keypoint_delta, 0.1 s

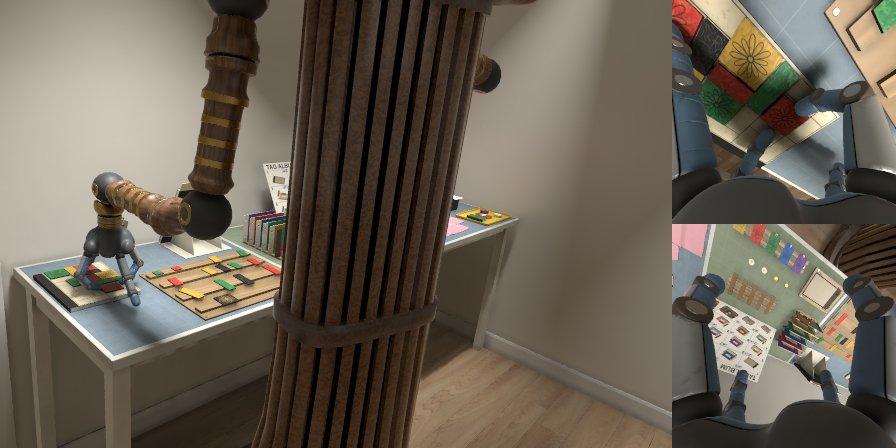R 76 224 1825, 0 100 0, -83 0 -56, 195, tips 0 -110 179, 109 0 179, 0 109 179, -109 0 179. L -555 651 1307, -2 100 2, 67 0 74, 48, tips 0 34 164, 144 0 160, 0 -34 164, -143 0 160. Base. Camera 1470, 3 29 96, 99 -11 0

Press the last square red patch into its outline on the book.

R500500500500500500500500500 L500495500495500494507500507t500497500i502500498m500503499r498500498 B500500500
